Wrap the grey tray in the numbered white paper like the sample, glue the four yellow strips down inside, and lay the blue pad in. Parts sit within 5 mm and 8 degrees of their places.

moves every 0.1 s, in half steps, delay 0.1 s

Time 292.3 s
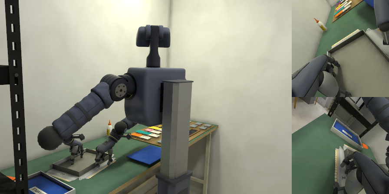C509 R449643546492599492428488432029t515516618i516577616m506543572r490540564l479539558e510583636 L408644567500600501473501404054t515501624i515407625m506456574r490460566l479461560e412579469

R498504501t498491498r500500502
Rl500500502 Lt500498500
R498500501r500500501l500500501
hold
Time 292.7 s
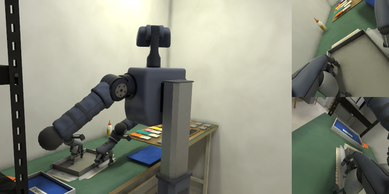C509 R449644546492599492428488432038t514510616i516583617m506543574r490540565l479539559e510583636 L408644567500600500473500404054t515501624i515407625m506456574r490460566l479461560e412579469

hold
R498498501t501500500
Lt500497501
hold
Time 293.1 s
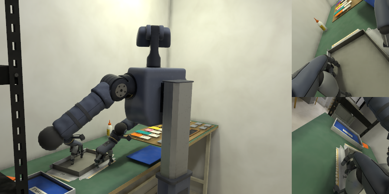C509 R449643546492599492428489432039t514509616i516584617m506543574r490540566l479539560e510583636 L408644567500600501473500404054t515501624i515407625m506456574r490460566l479461560e412579469

Li501500501
hold
R496504501 Lt499497500
R494510502e495498497 Lt499496500i500503500l500500499
R494516502e495500497 Lt500491501i501509501m500500498r500500498l500500498
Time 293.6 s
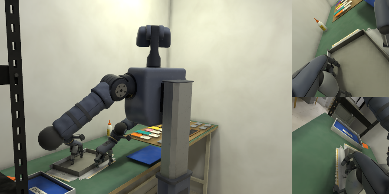C509 R449644546492599492428489432039t515510616i516584617m506543574r490540566l479539560e509583636 L408644567500600501473501404054t515500624i515407626m506456574r490460566l479461560e412579469

R494512502e497500497 Lt500485501i501515500m500500497r500500497l501500497
R494506502 Lt500485501m500500497r500500497
R491504505 Lt500488500i500511500m500500497r500500497l501499497
R487504506 Lt500493500i500502500m500500497r500500497
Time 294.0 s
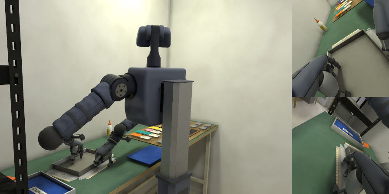C509 R448646547492599492428489432039t515509615i516584617m506543574r490540566l479539560e508583635 L408644567500600501473501404045t515496625i515415626m506456571r490460563l479461557e412579469

Lt501498500i500498500m500500497r500500497l500500498
Lt500501500i500496500m500500497r500500497l500500498
R497498503t498500500 Lt500502500i500495500r500499499
R497492503 Lt500503500i500494500m500500501l500499500
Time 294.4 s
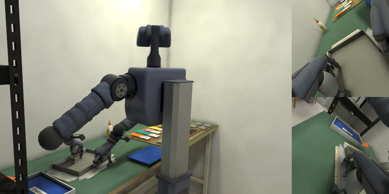C509 R447646547492599492428489432039t517509615i516584617m506543574r490540566l479539560e508582635 L408644567500600501473501404042t515493625i515416626m506456567r490460560l479460554e412579469

R492484503 Lt500504500i500493500m500500502r500499502l500500502
R491480505t497500500 Lm500500503r500500502
R487480506 Lt500504500m500500503r500500503l501501502
R485482507 Li500498500l501501502
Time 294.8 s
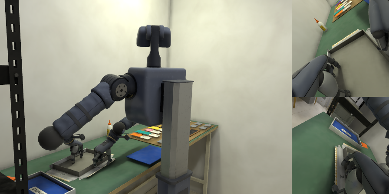C509 R447642548492599492428488432039t517509616i516584617m506543574r490540566l479539560e507581636 L408644568500600500473500404046t515494625i515410626m506456569r490459561l478460555e412579469

R482482508499500503500t496500499 Lt500504500m500500502r500500502
R480482509 Ll500500501
R480486509 Lm500500501l500500501
R485490505500496500500t499497504i499504504 Lm500500501r500500501
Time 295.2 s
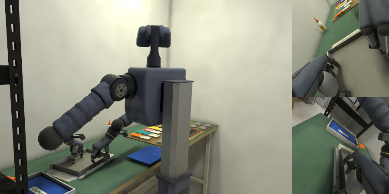C509 R443638549491599491427487432039t514510615i516584617m506543574r490540566l479539560e506578638 L408644568500600500473500404047t515495625i515409626m506456572r490460564l479461557e412579469

R507490496503484497500t500496506 Ll500500501
R529490486506472494500t500495506i500503505 Lm500500501
R537500479508466493500t500496506i500501505 Li500499499
R537514477508468493500t501498504i500503504
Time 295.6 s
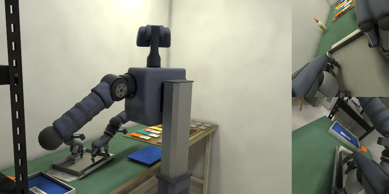C509 R445636549494600493435490424045t513505621i515588621m506543574r490540566l479539560e501571639 L408644568500600500473500404047t515495625i515409626m506457573r490460565l479461558e412579469

R527526485508472493500t500497502i500504502
R516532490509478495500t502497500 Lt500505499i500498500m500500501r500500502l500500501
R507520496505488496500t501498500 Lt500506499
R501506497 Lt500507499m500500501
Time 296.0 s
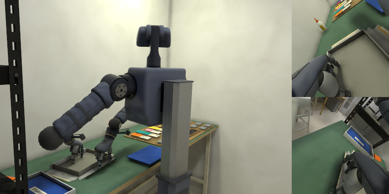C509 R452642545499600499454499411052t515501624i515593625m506543574r490540566l479539560e493565635 L408644568500600500473500404048t515495625i515407625m506457573r490460566l479461559e412579469

Lt500508499
Lt500509499
hold
hold
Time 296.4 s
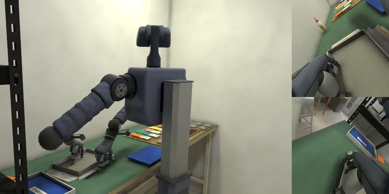C509 R452642545500600499454499411053t515500624i515593625m506543574r490540566l479539560e492565635 L408644568500600500473500404054t515500624i515406625m506457574r490460566l478461559e412579469

R499502498 Lt500505500
Li501501500
hold
Lt500501500i501502501
